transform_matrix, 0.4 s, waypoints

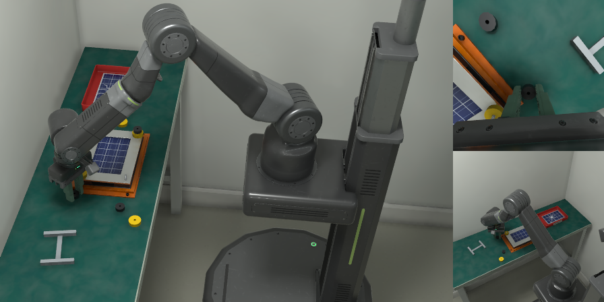R 610 153 37, 0 0 -100, 50 87 0, 24. Base. Camera 167 1401 1376, 3 -74 -68, -100 -8 4
matrix: -0.867 0.498 0.003 0.610 0.498 0.867 0.001 0.153 -0.002 0.003 -1.000 0.037; gripper: 0.024
base: 0.000 0.000 0.000

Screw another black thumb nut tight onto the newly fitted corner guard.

matrix: -0.981 0.195 0.002 0.611 0.195 0.981 0.005 0.093 -0.001 0.005 -1.000 0.077; gripper: 0.018
